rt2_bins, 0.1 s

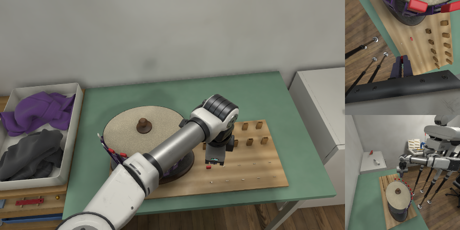R 603 82 193, 2 -2 -100, 97 -23 3, 6. Base. Camera 258 189 868, 61 0 -79, -7 -100 -6

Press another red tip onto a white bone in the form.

0 129 135 145 128 127 118 254 128 128 128
